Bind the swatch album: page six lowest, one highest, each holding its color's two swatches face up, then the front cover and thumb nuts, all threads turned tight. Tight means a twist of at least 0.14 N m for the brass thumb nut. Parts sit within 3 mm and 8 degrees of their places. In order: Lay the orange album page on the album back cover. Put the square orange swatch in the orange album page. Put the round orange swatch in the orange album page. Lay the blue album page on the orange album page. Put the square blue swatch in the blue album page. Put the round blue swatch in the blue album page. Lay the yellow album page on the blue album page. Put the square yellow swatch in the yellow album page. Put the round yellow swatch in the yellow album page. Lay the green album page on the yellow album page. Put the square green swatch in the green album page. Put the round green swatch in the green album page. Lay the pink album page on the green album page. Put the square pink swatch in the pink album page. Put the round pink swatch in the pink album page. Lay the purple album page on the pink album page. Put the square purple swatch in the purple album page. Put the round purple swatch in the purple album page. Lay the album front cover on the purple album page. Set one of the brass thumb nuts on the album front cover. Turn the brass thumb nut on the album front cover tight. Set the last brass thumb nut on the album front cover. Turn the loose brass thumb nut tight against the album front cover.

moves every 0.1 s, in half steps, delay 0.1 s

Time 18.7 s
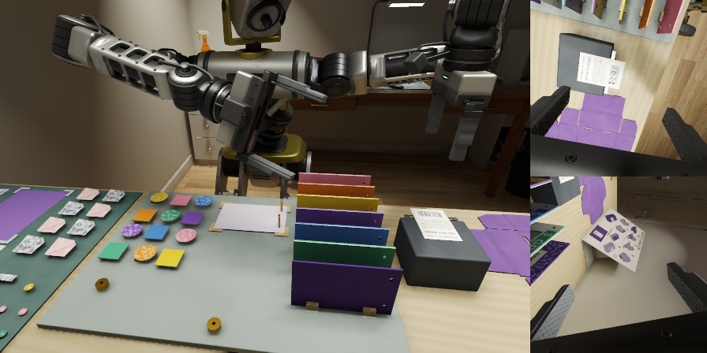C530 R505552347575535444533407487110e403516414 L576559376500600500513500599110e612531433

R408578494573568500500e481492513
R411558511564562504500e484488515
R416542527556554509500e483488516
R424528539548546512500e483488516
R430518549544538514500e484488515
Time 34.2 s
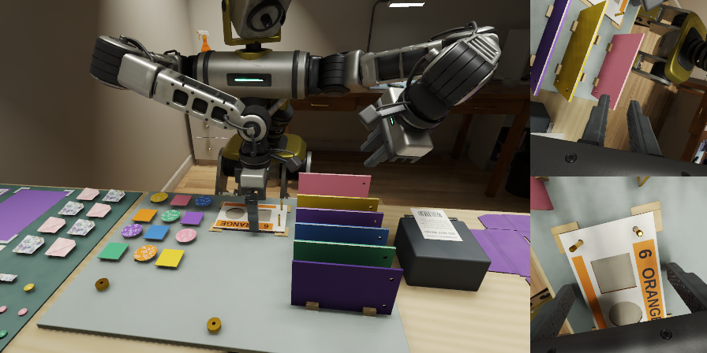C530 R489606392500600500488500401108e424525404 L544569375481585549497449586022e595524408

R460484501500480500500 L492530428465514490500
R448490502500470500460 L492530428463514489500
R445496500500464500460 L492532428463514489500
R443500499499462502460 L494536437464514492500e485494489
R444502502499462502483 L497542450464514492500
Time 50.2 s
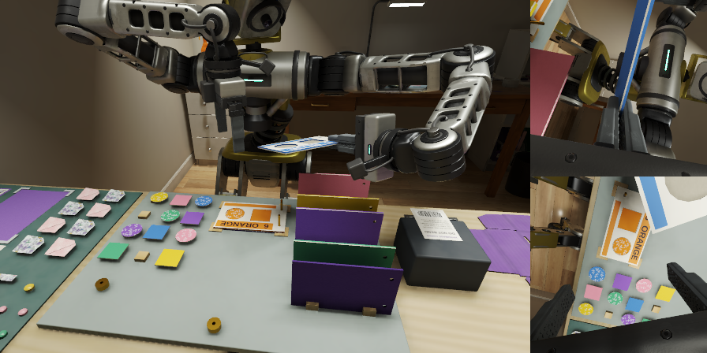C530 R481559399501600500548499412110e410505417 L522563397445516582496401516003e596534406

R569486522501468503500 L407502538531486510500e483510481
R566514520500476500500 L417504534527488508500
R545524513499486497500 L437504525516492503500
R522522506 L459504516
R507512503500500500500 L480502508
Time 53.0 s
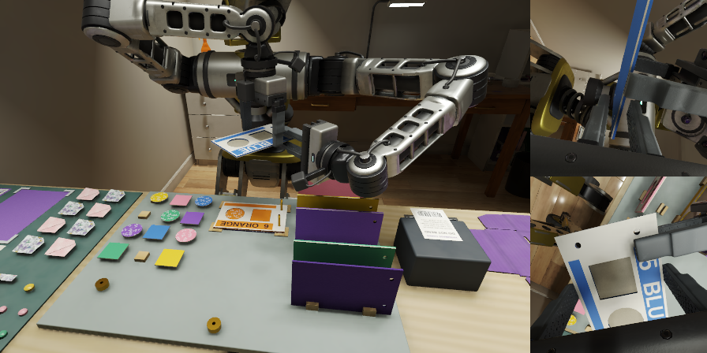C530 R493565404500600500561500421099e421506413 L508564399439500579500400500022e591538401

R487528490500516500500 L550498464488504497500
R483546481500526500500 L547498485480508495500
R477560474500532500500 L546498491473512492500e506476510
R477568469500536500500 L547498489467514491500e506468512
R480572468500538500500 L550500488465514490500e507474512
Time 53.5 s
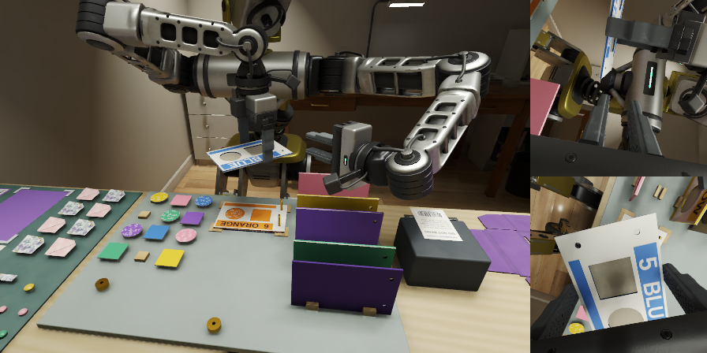C530 R488578398501600500539500408099e418510411 L522564393446520582495402521022e593533404

R493574472500538500500 L550500488465514490500
R513574477500538500500 L550500488465514490500
R521568484500538500500e536522484 L551500487465516490500
R520556492500538500500e532516489 L551500487467514491500
R513542495498536499500 L546498487467514491500
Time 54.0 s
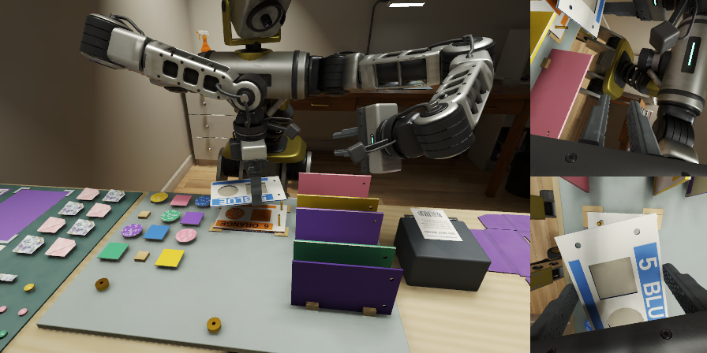C530 R490596393500600501507501400099e424517407 L535564389459549577492414550022e596528408

R505526498498530499500 L544498488465514490500
R500512500500520500500 L536500489469514492500
L524500492477510493500
L513502495485506495500
hold
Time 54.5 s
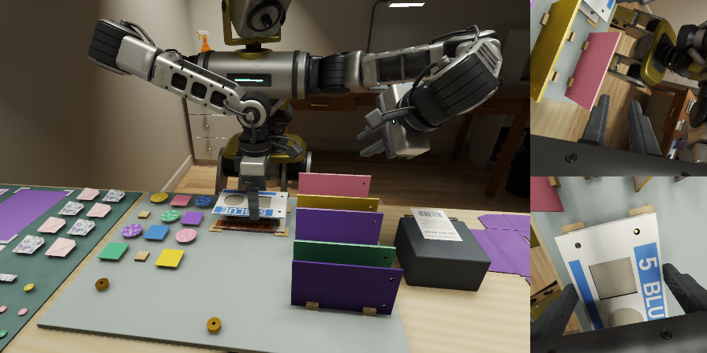C530 R491601393500600500487500401099e425519406 L544564386471571564493431572022e599526412

hold
hold
R500506500
R500512500
R500520500
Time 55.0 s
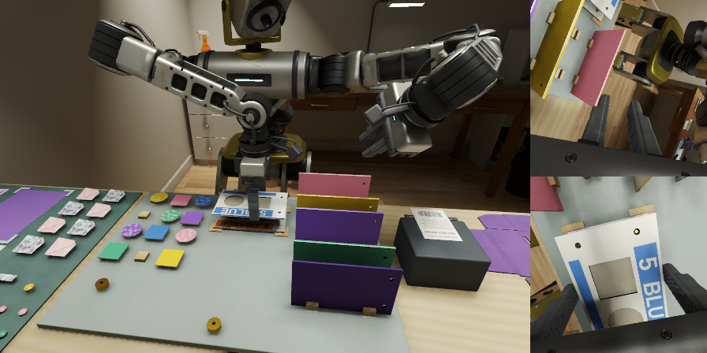C530 R491602393500600500488500401099e426519406 L545564386472572563493432573022e599526412

R500526500
R500528500
R500524500
R500518500
R500510500
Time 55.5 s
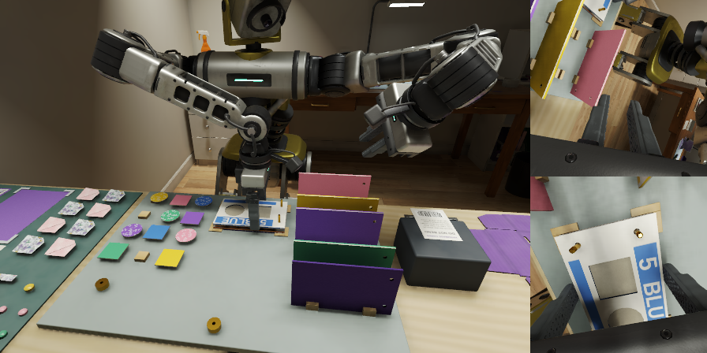C530 R491609393500600500488500401099e427523405 L545564386472572563493432573022e599526412

R500504500
hold
hold
R500500500
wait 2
R500500500500500500510
R500500500500500500509
hold
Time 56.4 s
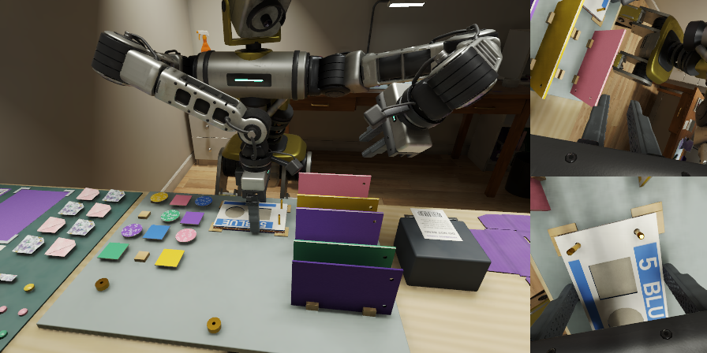C530 R491610393500600500488500401109e427523404 L545564386472572564493432573022e599526412

hold
R500494500 L500506496495502497500
R500486500e503488504 L501516489483506494500
R490480497e490482506 L499524484472512493500
R474478494 L499532479469514492500
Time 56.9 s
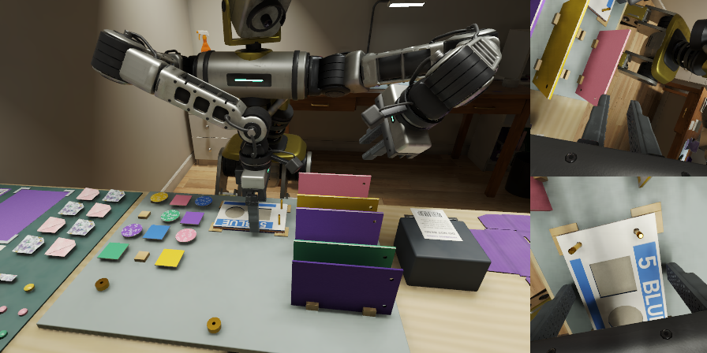C530 R491608392500600500488500401108e426521405 L545566385476578558494439579022e599525412

R449480487 L498536477467514491500
R421490480 L499538475465512490500
R406498475500500500460e421494522 L500538478465512490500
R401500475500500500460e421496527 L499538479465514490500e506498510
R401498475502500501460e424500530 L501536483464514492500e509498513
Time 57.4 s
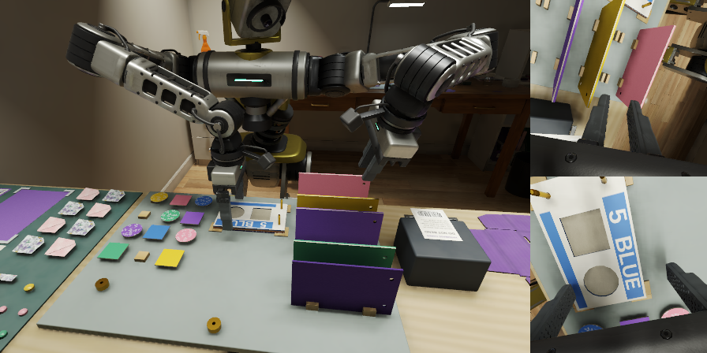C530 R469604387501600500488500401068e407519411 L544577378491595529502471596022e600525414

R401500475501500503484 L502532486464514492500
R401500475 L502528487467512491500
R401500475 L502518492471512491500
R411504477500502500500e445506536 L501508494480508495500
R426510483 L501502498490504497500
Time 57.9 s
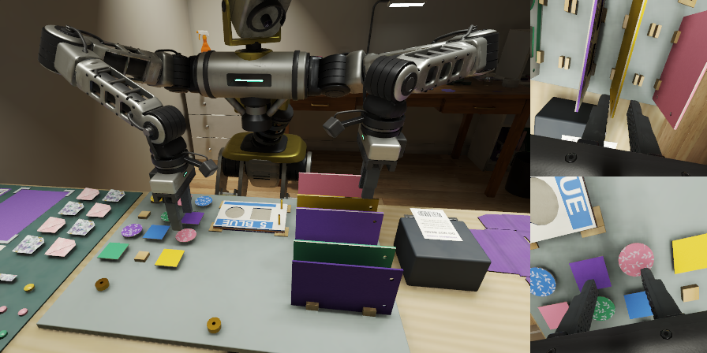C530 R442605381500600500487500401052e389522420 L544584375500600501512499599022e603527417

R451514487
R475516492 L500500500
R493512497
hold
R500502500
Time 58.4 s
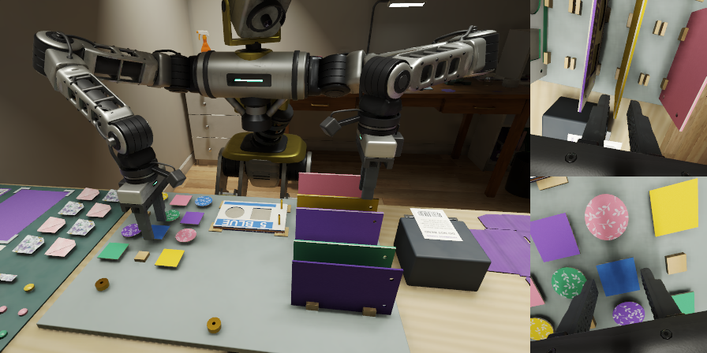C530 R435608379500600500487500401052e385524422 L545584375500600500513500599022e603527417

R500500500
hold
R500502500 L500508500
R500508500 L500520500
R500510500 L502530501
R500506500 L502534501
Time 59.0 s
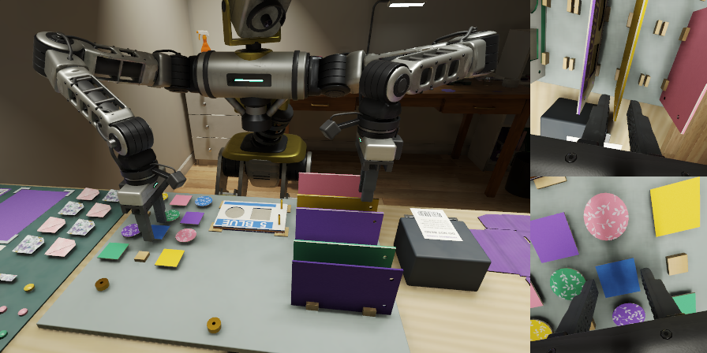C530 R435609379500600500487500401052e385525422 L545587375500600500513500599022e603528417

R500504500 L500532500
L500526500
L500516500
hold
hold
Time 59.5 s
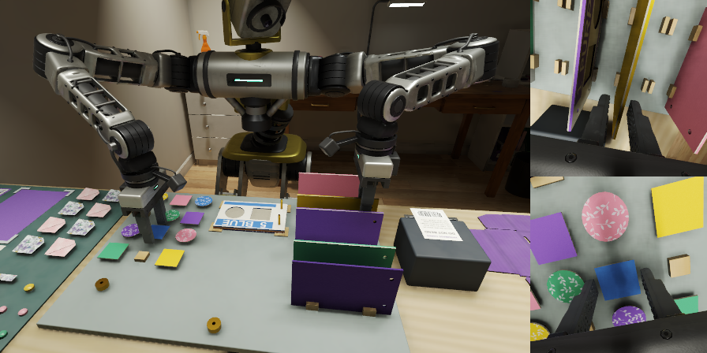C530 R435609379500600500487500401052e385525422 L545593375500600500513500599022e603530416

R500500500500498500483 L499500502500500500478
hold
L500500500
hold
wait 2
R500492500 L500486500
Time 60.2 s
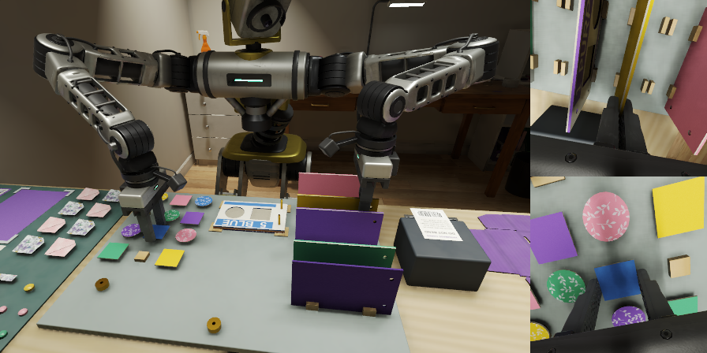C530 R435610379500600500488500401043e385525422 L545593375500600500513500599003e603530416

R504482502 L500470500
R522478506 L500446500
R543480512 L500426500e498472508
R571488518e541482475 L501414498
R591496523e557484465 L500412500
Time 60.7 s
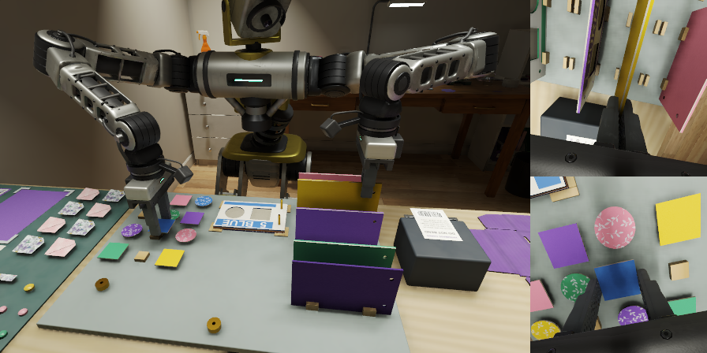C530 R442605381500600500488500401043e390522419 L545580375500600500513500599003e603525418

R600502528e565490462 L500428500
R600502528e568492464 L500450500
R601502526e574496466 L500474500
R601502526e577500468
R601502526e579502473
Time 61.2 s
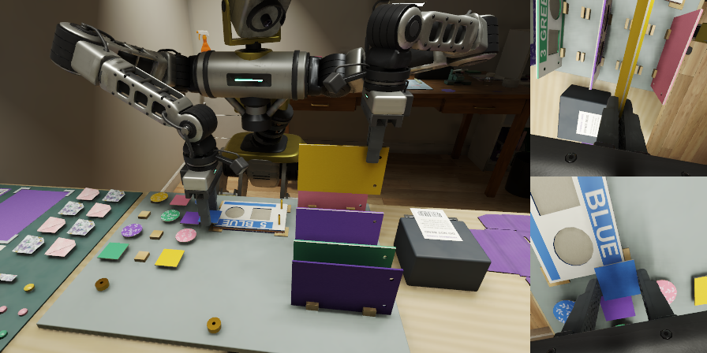C530 R472605388500600500488500401043e410520409 L545565375500600500513500599003e601521418

R596502526e581502479
R582506524
R561512516
R534514507
R514512502
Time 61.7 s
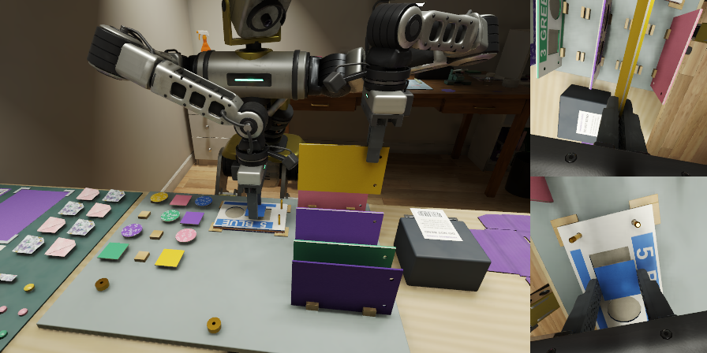C530 R491607393500600500488500401043e427522405 L545565375500600500513500599003e601521418

hold
hold
hold
hold
hold
R500500500500500500510
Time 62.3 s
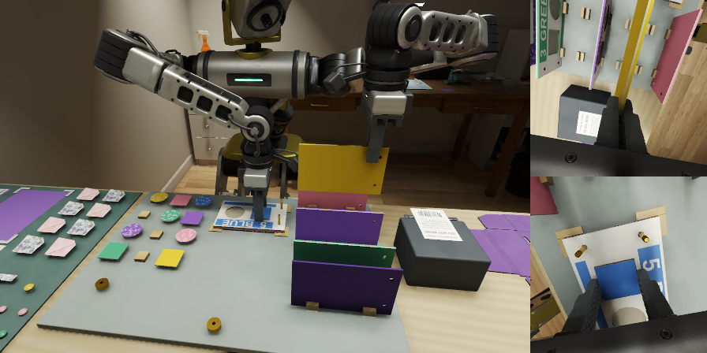C530 R492608393500600500488500401047e428523405 L545565375500600500513500599003e601521418

R500500500500500500507
hold
hold
hold
hold
R500492500
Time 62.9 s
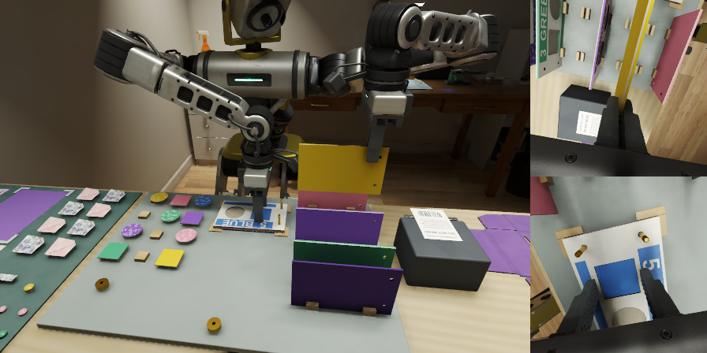C530 R492608393500600500488500401050e428523405 L545565375500600500513500599003e601521418

R496484503 L500500500502498501500
R483480507500500500503 L500500504512494503500
R465484512 L499500511523492507500
R446490521e448478515 L499500517530490508500
R429496528e437476521 L499498520533486509500
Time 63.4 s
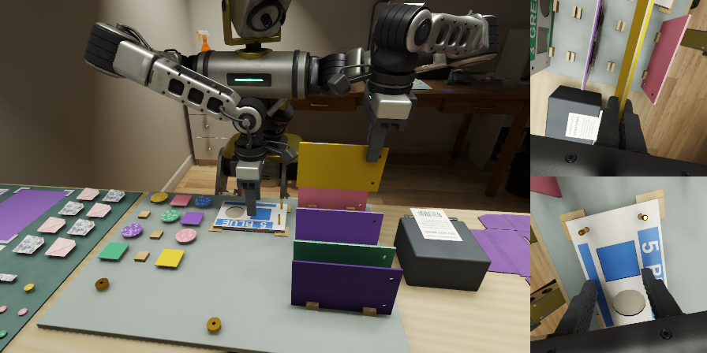C530 R483604397500600500488500401053e420519407 L545565378495598518506482598003e600521417

R421498531e428482525 L501498521535486510500
R420500533e426486529 L501498521535486510500
R420502533e427490532 L499498520533486509500
R424502530e430492535 L499496520533486509500
R434508526 L500496518535486510500
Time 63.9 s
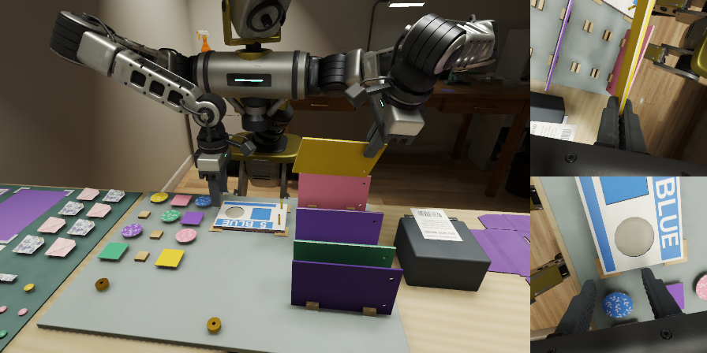C530 R463604405501600500488500401053e400515416 L545565383483588545497454589003e599523414

R448514520 L500496518535488510500
R471516510 L500496513531488508500
R488512506500502500500 L499496511526490506500
R497508501 L500498504516494503500
R500502500 L499500502
